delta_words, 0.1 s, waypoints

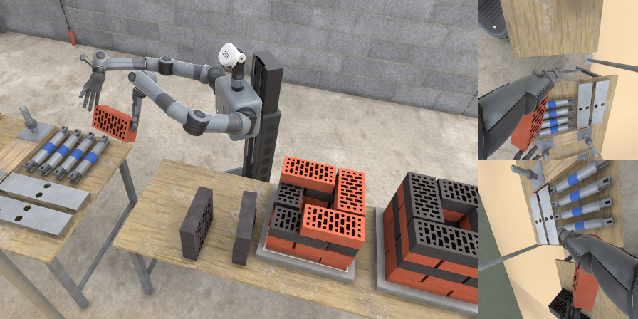R -682 999 1378, 29 -4 -96, -42 89 -16, 28, tips 58 103 74, 33 143 96, 6 153 101, -23 157 76. L -517 1016 1235, -89 28 -37, -30 -95 0, 28, tips 58 -103 74, 33 -143 96, 6 -153 101, -22 -145 96. Base. Camera 1455, 3 72 69, 100 -5 0

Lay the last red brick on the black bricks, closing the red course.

R right 10 up 13 near 8 tipnear 5 ccw 1 tipright 5 open 1t500500500i500500500m500500499r505460542 L left 10 up 10 away 15 tipaway 4 ccw 4 tipleft 6 close 1t500500500i500501501m500500500r503530522
